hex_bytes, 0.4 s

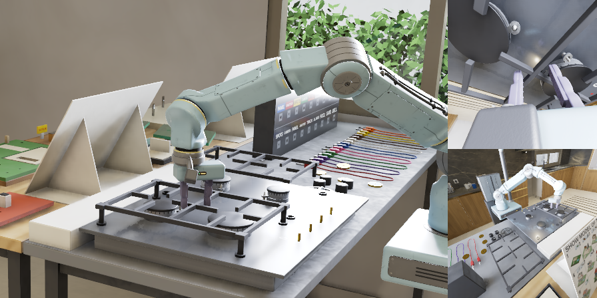R -55 486 1523, 1 100 1, 95 -1 33, 40. Base. Camera 585, 1 23 97, 100 -5 0

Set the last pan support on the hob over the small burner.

A089585E58148137FF727800800800
